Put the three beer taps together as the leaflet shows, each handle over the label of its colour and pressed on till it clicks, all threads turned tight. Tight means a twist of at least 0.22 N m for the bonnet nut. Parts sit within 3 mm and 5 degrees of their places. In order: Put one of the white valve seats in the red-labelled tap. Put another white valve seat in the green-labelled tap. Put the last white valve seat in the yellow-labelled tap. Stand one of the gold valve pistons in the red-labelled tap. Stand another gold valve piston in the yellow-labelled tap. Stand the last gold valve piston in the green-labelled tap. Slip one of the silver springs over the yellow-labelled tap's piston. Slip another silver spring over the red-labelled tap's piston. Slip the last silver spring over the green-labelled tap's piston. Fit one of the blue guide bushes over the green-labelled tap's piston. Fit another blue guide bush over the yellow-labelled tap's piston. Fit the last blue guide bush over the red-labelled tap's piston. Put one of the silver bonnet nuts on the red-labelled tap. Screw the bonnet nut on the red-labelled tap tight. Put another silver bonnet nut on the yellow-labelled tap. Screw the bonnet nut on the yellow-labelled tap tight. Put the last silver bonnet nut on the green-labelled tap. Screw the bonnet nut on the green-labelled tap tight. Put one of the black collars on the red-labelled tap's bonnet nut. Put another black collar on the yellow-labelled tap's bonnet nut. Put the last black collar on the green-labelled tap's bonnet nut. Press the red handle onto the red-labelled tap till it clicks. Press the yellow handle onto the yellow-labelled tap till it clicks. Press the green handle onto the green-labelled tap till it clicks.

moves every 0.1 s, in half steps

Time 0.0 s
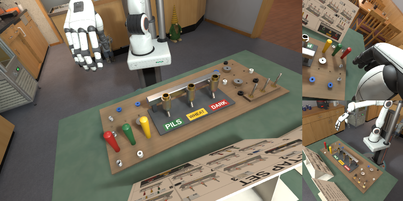C544 R443562385500600499504499400137t521485675i530648677m506649678r482650673l460647646e474485513

hold
B500501505
B500502518
B500503535
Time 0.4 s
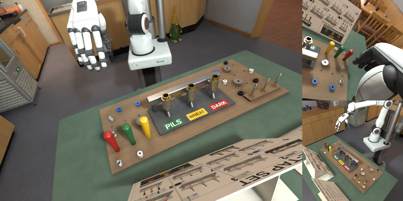C544 R447562384501600499506499400137t521484675i530648677m506649678r482650673l460647646e475485513

B501505550
B501506560
B501507565
B500507563
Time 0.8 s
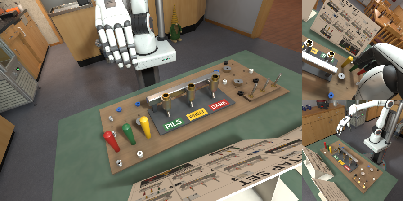C544 R475562382500600499526499403137t521484675i530648677m506649678r482650673l460647646e477485514

B500506558
B501504546
B501503530
B500502514
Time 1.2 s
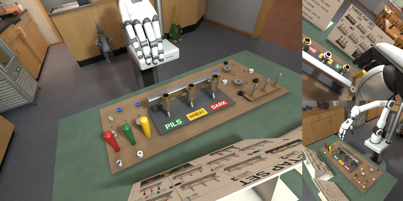C544 R493562384500600499537499407137t521484675i530648677m506649678r482650673l460647646e479485515

hold
hold
hold
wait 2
Rr500498500
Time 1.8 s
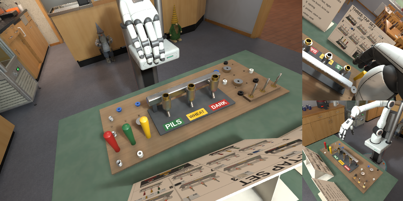C544 R493562384500600499537499407137t521484675i530648677m506649678r482650673l460647646e479485516

Ri502500500m501500500r500472500l501489505
Ri503500500m502500500r501427480l505450508
Ri503500500m503500500r503413438l510415480
Rr503443427l509424439
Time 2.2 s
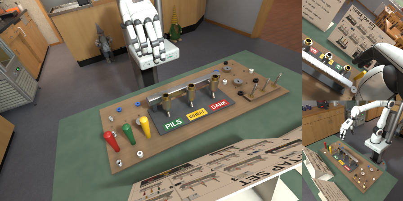C544 R493562384501600499537499407137t521484675i532648677m507649678r483594664l463613655e479485516

Rr502481446l508463438
Rl501496463
R500500500r501500493l500501487
Rt500502501i500494501m500497500l500501493
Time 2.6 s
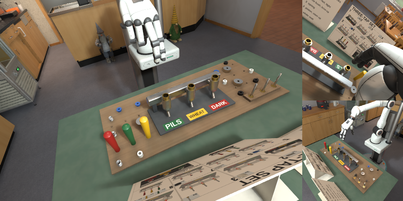C544 R493562384500600499537499407137t521484675i533648677m509649678r486556595l470555589e479485516

R502496500500496500500t500508501i500489501m500492500l500500496
R505492497500494500500t500513502i500486501m500488500
R509492492500488500500t500514501i501489500m500488500
R514494487500482500500i501489500m500488500
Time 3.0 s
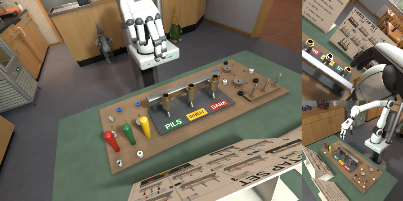C544 R494561383500600499542499409118t522497678i533633678m509637678r486557594l470556585e479485514

R519498484500476500500i500489500m500488500
R522498481500472498500t500502498i500489500m500488500
R522500481500472498500t500508500i500489500m500488500
R522498481500472498500t500511500i500489500m500488500
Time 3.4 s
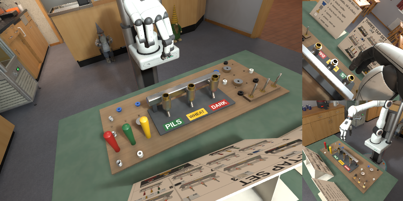C544 R499560379500600499559499419096t522503677i534619678m509622678r486557594l470556585e479484506

R524498480502472498500t500512500i500489500m500488500
R524498480502472500500t500510500i500488500m500488500
R524500480500472498500t500510500i500488500m500488500
R522500481500472498500t500511500i500487500m500488500
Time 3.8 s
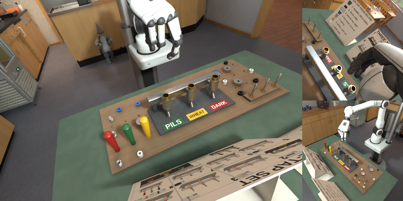C544 R504560375500600500575500434067t522517677i534604678m509607678r486557594l470556585e478484495

R522498481500472498500t500510500i500487500m500488500
R525498482500472498500t500511500i500494500m500488500
R525498482502472498500t500511500i500494500m500495500
R522500481502472500500t500512500m500495500
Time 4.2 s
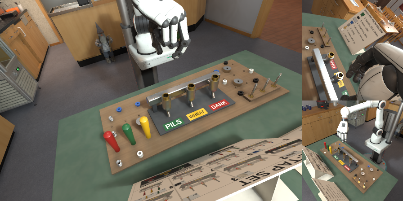C544 R510560371500600500588500452041t522531677i534593678m509593678r486557594l470556585e478485484

R522500481500470500500t500512500
R523498483500472498500t500504499i500497499m500496499
R523498483502474498500t501514496i499492497m500492497r500501497l501500497
R521498483502474498500t500501500i500499500m500499500r499500500l501500500
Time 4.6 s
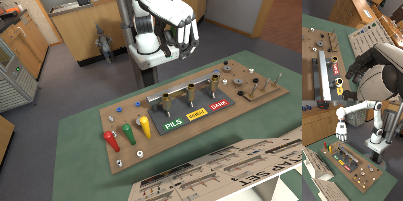C544 R514560367500600500595500470028t522540676i534589678m509589678r486557593l470555585e479488473

R517500484500478500500t500511498i499496499m500496499r500500499l500500498
R512498489500484500500t501517495i499493498m500494497r500501496l500501497
R509498496500488498500t499498501i500502501m500502501r500500501l500500501
R506498499i501506502m500506502
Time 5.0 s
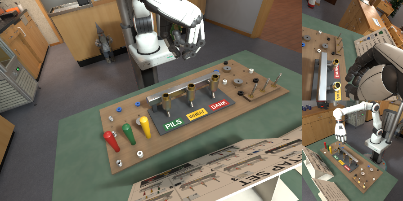C544 R518560364501600500599499486005t523556673i533582676m509583675r486558590l470556582e480491466

R502498500500498500500i501508502r500500503l500500502
Rr500500501l500500501
hold
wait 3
R499496504
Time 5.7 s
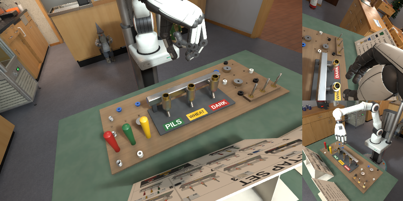C544 R519560363501600500599500487025t521544677i534590678m509590678r486557593l469555585e480491465

hold
hold
hold
R498498500
R496498499
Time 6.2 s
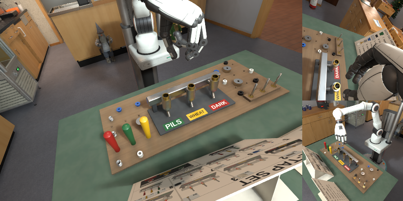C544 R518560363500600500599500487025t521544677i534590678m509590678r486557593l469555585e480491465

R495500497
R495502497
R498502498
hold
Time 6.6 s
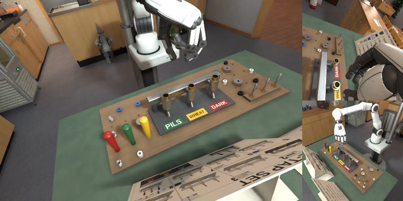C544 R518560362501600500599500487025t521544677i534590678m509590678r486557593l469555585e480492464

hold
R508498509
R519500514
R536512523498498500500
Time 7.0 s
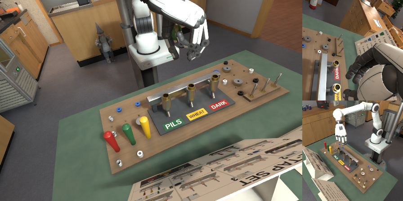C544 R521561364501600500599499487025t521544677i534590678m509590678r486557593l469555585e480491465

R551524530498496500500
R568534539500494500500
R579540542500494500500
R582544546500494498500
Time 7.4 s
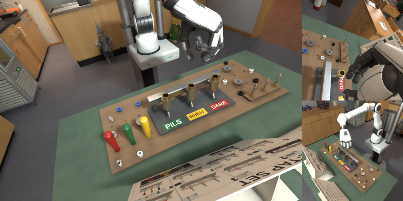C544 R536569372500600500600500492025t521544677i534590678m509590678r486557593l469555585e484490469

R584542547
R584542547500496498500
R583542545500494498500
R582544546498494498500
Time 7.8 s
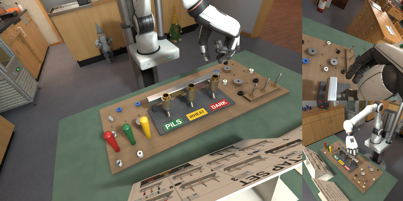C544 R555579382500600501600500495025t521544677i534590678m509590678r486557593l469555585e488489472

R582544546498494498500
R582542546499494496500
R583542545499494496500
R582544546
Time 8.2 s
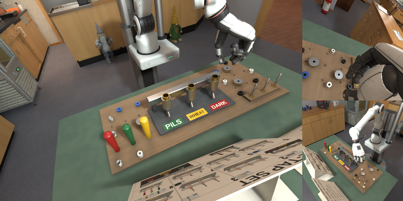C544 R573589392499600500600501500025t521544677i534590678m509590678r486557593l469555585e493490472

R582544546500496498500
R583544545499494496500
R583542543499494496500
R581542544499494496500
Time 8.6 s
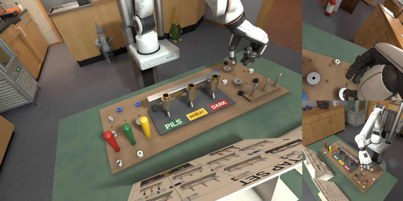C544 R589598400499600500600501503025t521544677i534590678m509590678r486557593l469555585e501492470

R581542544499494496500
R579540544499496496500
R577540543500496498500
R563532535499496496500
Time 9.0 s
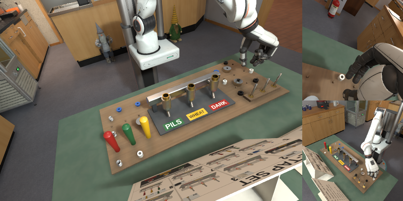C544 R607607409499600501600501507025t521544677i534590678m509590678r486557593l469555585e510497467

R549524526
R530514516497498497500
R519508510
hold
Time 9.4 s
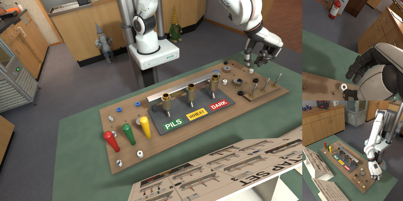C544 R616612414500600500600500509025t521544677i534590678m509590678r486557593l469555585e515499467

hold
hold
R498498500
hold
R498504500
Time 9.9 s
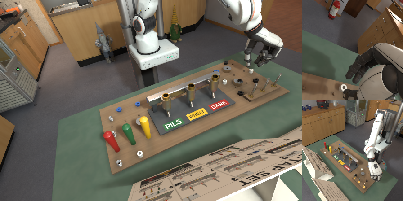C544 R616612414501600500600499509025t521544677i534590678m509590678r486557593l469555585e515499467

R498510500
R498520502502500500500
R498526502
R498522500
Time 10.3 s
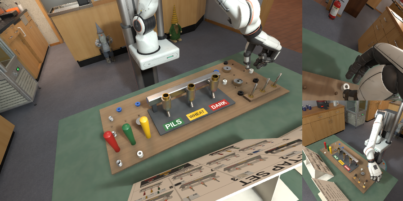C544 R616616414501600500600499509025t521544677i534590678m509590678r486557593l469555585e516500465

R498510500
hold
hold
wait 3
R496498501
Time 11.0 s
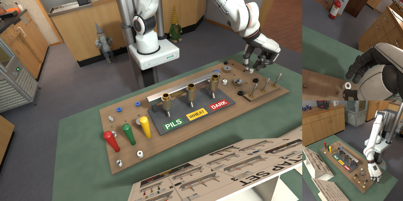C544 R616618414501600500600499509025t521544677i534590678m509590678r486557593l469555585e517501465

hold
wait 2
R498500502
R498504502
R498508500
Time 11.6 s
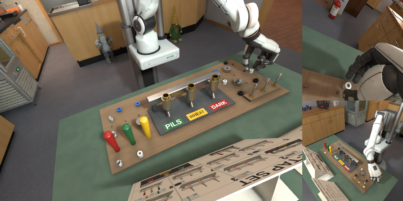C544 R616618414501600500600499509025t521544677i534590678m509590678r486557593l469555585e517501465

R498508500
R496508501
R496508501
R498508500
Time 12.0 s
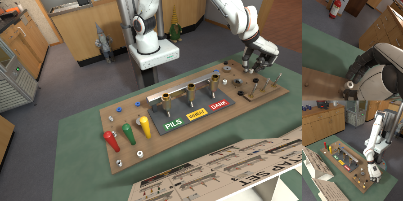C544 R615621414501600500600499509025t521544677i534590678m509590678r486557593l469555585e518502464

R498506500
R498506500
R498498502
hold
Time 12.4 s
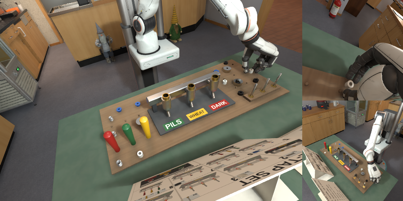C544 R616621414500600500600500509025t521543677i534590678m509590678r486557593l469555585e518502464

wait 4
Rt501499500
hold
R498494500
Rt500504500i500495500m500495500
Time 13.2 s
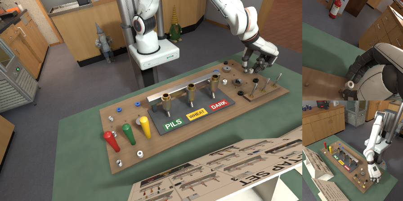C544 R616621414501600500600499509026t522543676i534590678m509590678r486557593l469555585e518502464

hold
Ri500495500m500495500
Rt500504500i500495500m500495500
Ri500495500m500495500
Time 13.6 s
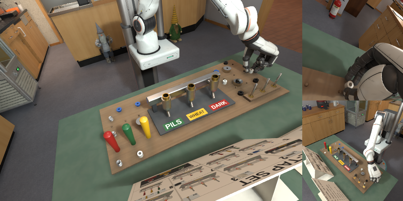C544 R616621414501600500600499509014t522548677i534583678m509583678r486557593l469555585e518502464

Rt500504500i500495500m500495500
Rt500501500i500499500m500499500
Rt500505499i499498499m500499499r500500498l501500498
Rt500505498r500500496l501501496
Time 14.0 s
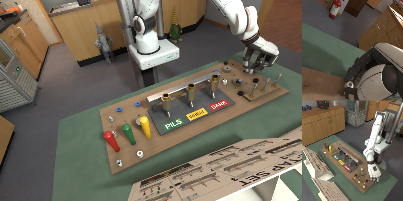C544 R616621414501600500600499509012t522549677i534581678m509582678r486557592l470556584e518502464

Rt500507498i499496499m500497499r500500496
Rm500496499r500500496l501501496
Rr500500496l500501497
Rr500501496l500501497
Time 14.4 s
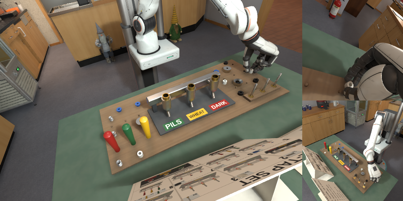C544 R616621414501600500600499509011t522549677i534581678m509581678r486557587l470557579e518502464

Rl500501497
Rr499501498
R498498500r499502498
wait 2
R496486501
